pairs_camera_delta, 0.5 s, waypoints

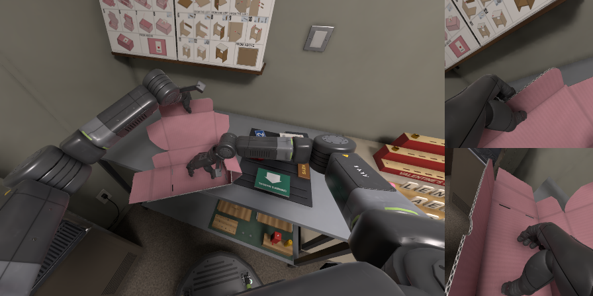R -90 121 659, -2 68 73, -99 -13 10, 80, tips 15 -1 124, 21 94 126, 5 94 125, -12 95 121, -27 94 107. L -137 -161 619, 10 47 87, 7 87 -48, 0, tips 15 -40 124, 20 -53 125, 5 -51 125, -13 -49 122, -27 -49 108. Base. Head -12 44. Camera 1381, 1 -68 -73

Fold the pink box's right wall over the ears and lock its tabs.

R: position x=+1 y=-7 z=+12 rotation rx=-0.6 ry=+0.7 rz=+0.0 grip=+1 thumb thumb_x=+0 thumb_y=+0 thumb_z=+0 index index_x=+0 index_y=+0 index_z=+0 middle middle_x=-1 middle_y=+2 middle_z=+1 ring ring_x=+0 ring_y=+0 ring_z=+0 little little_x=+0 little_y=+2 little_z=+0 | L: position x=+6 y=+3 z=-19 rotation rx=-0.1 ry=+0.3 rz=+0.4 thumb thumb_x=+3 thumb_y=-35 thumb_z=-18 index index_x=-1 index_y=+22 index_z=-12 middle middle_x=+0 middle_y=+10 middle_z=-5 ring ring_x=+0 ring_y=+2 ring_z=-1 little little_x=+0 little_y=+0 little_z=+0 | base forward=+0 left=+0 turn_left=+0.0
